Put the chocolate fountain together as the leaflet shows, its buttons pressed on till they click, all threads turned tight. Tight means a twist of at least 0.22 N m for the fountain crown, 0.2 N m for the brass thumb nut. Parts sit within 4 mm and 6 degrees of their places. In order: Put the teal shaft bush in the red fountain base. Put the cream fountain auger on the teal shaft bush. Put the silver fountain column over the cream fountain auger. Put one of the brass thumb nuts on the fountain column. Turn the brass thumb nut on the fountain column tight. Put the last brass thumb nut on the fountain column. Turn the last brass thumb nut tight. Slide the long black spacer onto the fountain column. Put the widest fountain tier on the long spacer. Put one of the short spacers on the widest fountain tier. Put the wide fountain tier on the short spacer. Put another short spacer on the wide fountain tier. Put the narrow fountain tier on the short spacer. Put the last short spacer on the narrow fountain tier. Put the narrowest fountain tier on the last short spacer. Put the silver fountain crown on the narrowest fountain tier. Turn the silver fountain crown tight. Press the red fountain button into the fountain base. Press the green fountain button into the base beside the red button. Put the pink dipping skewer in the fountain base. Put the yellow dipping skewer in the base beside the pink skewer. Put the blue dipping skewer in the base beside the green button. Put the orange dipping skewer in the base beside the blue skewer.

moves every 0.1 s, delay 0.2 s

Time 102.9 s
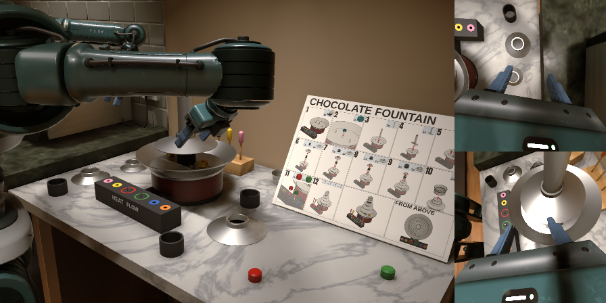C518 R479574489449572547568500574068e505518387 L414566569466591475443500582070e359511569

R495525452496494495500
R496525453495494494500
R496526453495493494500
R496526454495493494500
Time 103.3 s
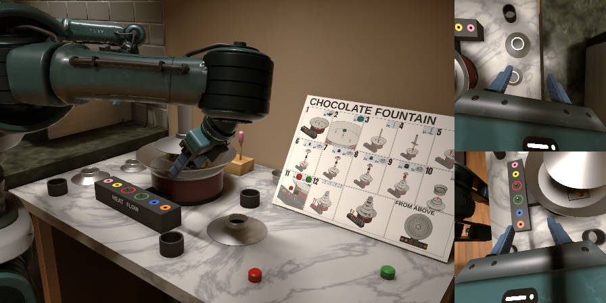C518 R477585468451578538561499579068e501519373 L414566569466591475443500582070e359511569

R496524456495493494500
R497521462496493495500
R498516472497494496500
R498510484
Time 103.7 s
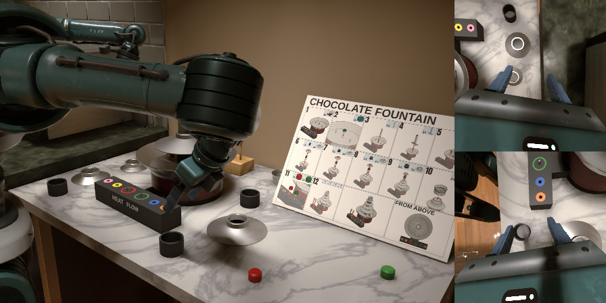C518 R475595450455584529554500584068e498520364 L414566569466591475443500582070e359511569

R499504494499499499500
hold
hold
R498507503500500501492
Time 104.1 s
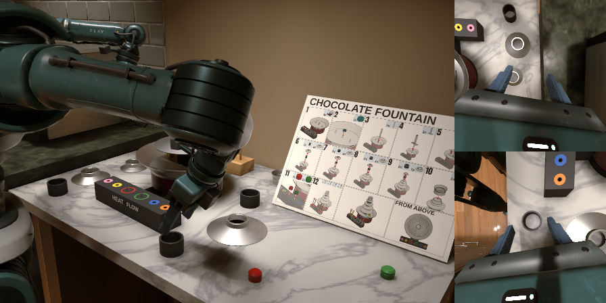C518 R475600442457587524549500587068e495521359 L414566569466591475443500582070e359511569

R495516505
R494520505e506504511
R494520504
R495518502
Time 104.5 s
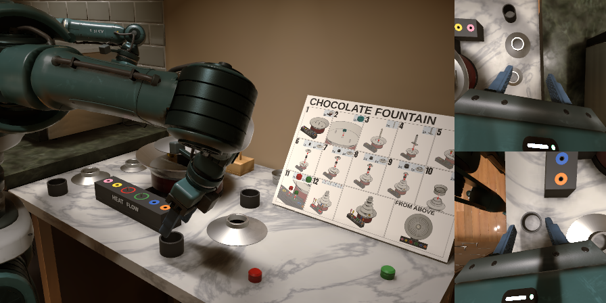C518 R473604443456587524549500587060e497522363 L414566569466591475443500582070e359511569

R497515501
R499508501
hold
hold
